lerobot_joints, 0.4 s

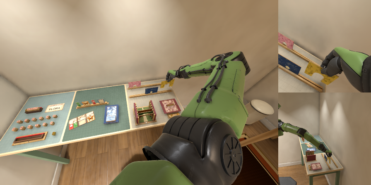R joints -50 94 69 4 120, 404 -678 161, 16 1 -99, 85 -52 13, 0, tips 15 41 124, 23 54 126, 6 54 125, -10 43 56. Torso joints 791. Base. Head -43 49. Camera 107 -54 743, 48 -45 -76, -68 -73 0
{"j1.pos": -49.5, "j2.pos": 93.9, "j3.pos": 68.6, "j4.pos": 3.8, "j5.pos": 120.2, "grip.pos": 0, "thumb_x.pos": 15.1, "thumb_y.pos": 41.2, "thumb_z.pos": 124.5, "index_x.pos": 23.4, "index_y.pos": 53.6, "index_z.pos": 125.6, "middle_x.pos": 5.8, "middle_y.pos": 53.9, "middle_z.pos": 124.6, "ring_x.pos": -10.0, "ring_y.pos": 42.9, "ring_z.pos": 55.8, "t1.pos": 791.0, "forward.pos": 0.0, "left.pos": 0.0, "turn_left.pos": 0.0, "pan.pos": -43.2, "tilt.pos": 49.1}

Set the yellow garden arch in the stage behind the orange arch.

{"j1.pos": -52.9, "j2.pos": 95.3, "j3.pos": 82.2, "j4.pos": -10.3, "j5.pos": 119.9, "grip.pos": 0, "thumb_x.pos": 16.5, "thumb_y.pos": 57.8, "thumb_z.pos": 117.6, "index_x.pos": 22.1, "index_y.pos": 45.0, "index_z.pos": 121.7, "middle_x.pos": 5.4, "middle_y.pos": 47.7, "middle_z.pos": 121.7, "ring_x.pos": -10.0, "ring_y.pos": 43.0, "ring_z.pos": 55.7, "t1.pos": 790.7, "forward.pos": 0.0, "left.pos": 0.0, "turn_left.pos": 0.0, "pan.pos": -43.2, "tilt.pos": 49.1}
